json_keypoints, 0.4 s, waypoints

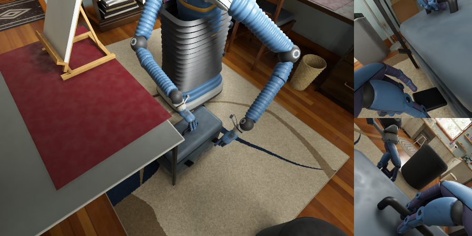R 416 492 356, -1 21 -98, -7 97 21, 5, tips 14 26 146, 23 47 142, 6 45 142, -11 50 138. L 277 647 241, 11 -27 -96, -99 -9 -9, 38, tips 15 -4 143, 15 -78 142, 7 -36 74, -9 -31 68. Camera 937 993 1462, -36 -45 -81, -80 60 3
{"right": {"points": [417.8, 466.3, 473.1, 417.1, 479.3, 353.1, 415.3, 503.8, 358.4], "thumb": [14.0, 25.7, 145.5], "index": [23.0, 46.9, 142.3], "middle": [5.9, 44.8, 142.5], "ring": [-10.8, 50.1, 138.4]}, "left": {"points": [263.6, 678.9, 355.7, 247.8, 643.8, 238.4, 305.3, 649.2, 243.4], "thumb": [14.9, -3.9, 143.4], "index": [15.5, -78.1, 142.0], "middle": [6.8, -35.5, 73.8], "ring": [-8.8, -31.2, 68.3]}}

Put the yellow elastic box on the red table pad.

{"right": {"points": [417.1, 468.6, 473.5, 416.5, 484.0, 354.1, 415.1, 503.5, 358.3], "thumb": [17.0, 50.7, 142.5], "index": [19.3, 31.9, 134.4], "middle": [5.8, 43.2, 141.4], "ring": [-10.1, 41.9, 134.3]}, "left": {"points": [258.3, 703.5, 392.0, 243.5, 658.7, 277.9, 300.5, 664.6, 282.7], "thumb": [14.7, -4.6, 143.7], "index": [15.4, -77.6, 142.0], "middle": [6.6, -35.4, 78.5], "ring": [-8.9, -31.6, 70.5]}}
